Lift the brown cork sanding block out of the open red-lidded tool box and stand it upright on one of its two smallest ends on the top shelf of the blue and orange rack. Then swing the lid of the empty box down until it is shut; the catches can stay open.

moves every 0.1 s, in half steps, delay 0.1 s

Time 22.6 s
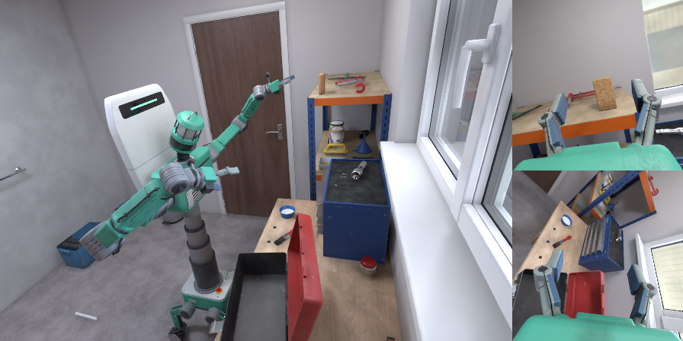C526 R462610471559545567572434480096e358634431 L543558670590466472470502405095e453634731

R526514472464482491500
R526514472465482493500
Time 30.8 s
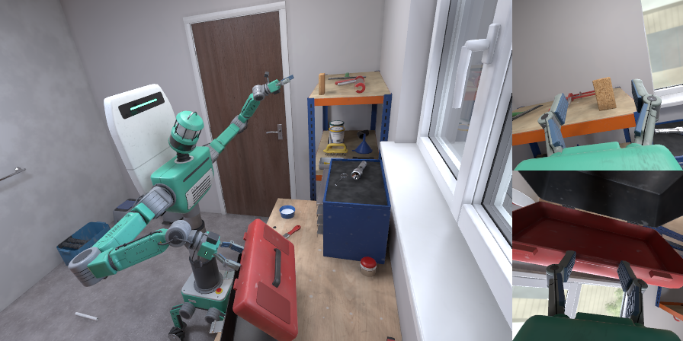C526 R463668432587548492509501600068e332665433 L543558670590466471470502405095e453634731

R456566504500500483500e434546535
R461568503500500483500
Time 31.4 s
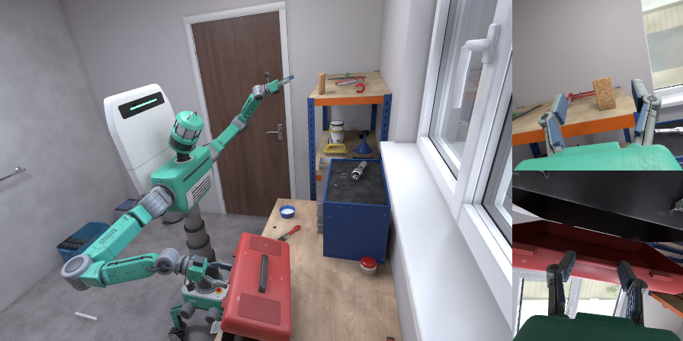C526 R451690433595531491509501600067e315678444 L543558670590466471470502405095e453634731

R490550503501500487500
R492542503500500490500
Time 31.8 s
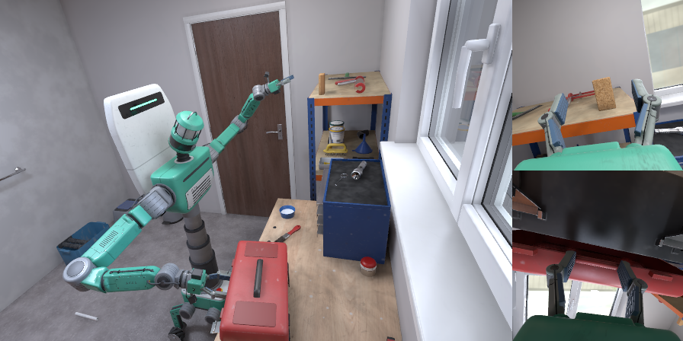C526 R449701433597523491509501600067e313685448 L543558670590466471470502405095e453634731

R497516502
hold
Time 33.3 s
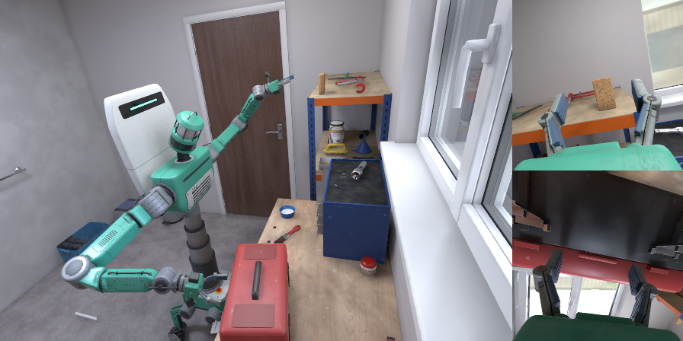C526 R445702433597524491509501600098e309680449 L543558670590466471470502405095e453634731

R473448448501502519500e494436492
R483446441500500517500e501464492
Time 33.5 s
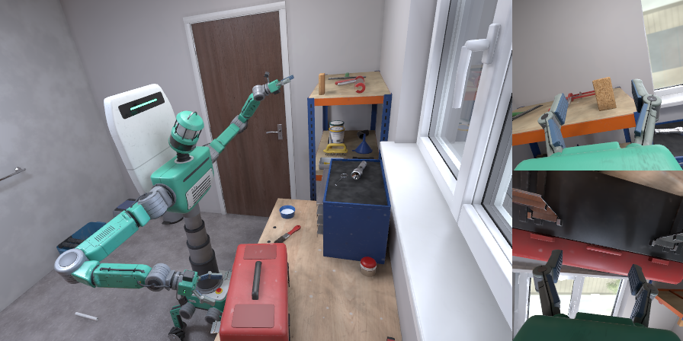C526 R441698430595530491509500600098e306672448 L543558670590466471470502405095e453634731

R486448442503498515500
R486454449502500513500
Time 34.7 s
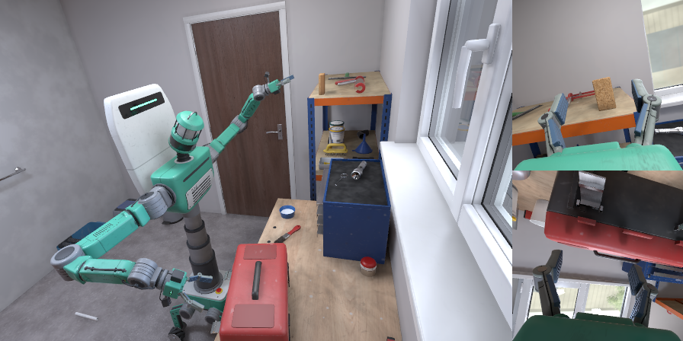C526 R437685414590543492509500600098e309667446 L543558670590466471470502405095e453634731

hold
hold
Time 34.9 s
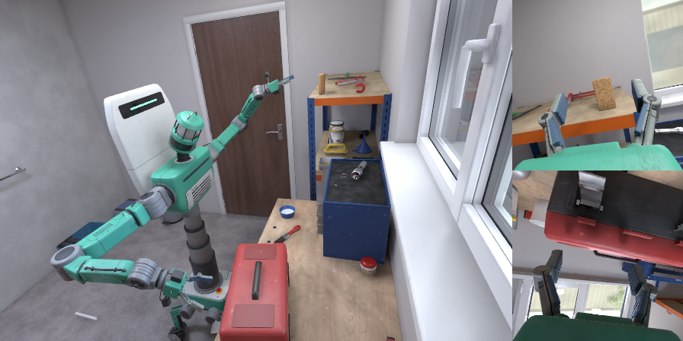C526 R437685414590543492509500600098e309667446 L543558670590466471470502405095e453634731

R498496501
done
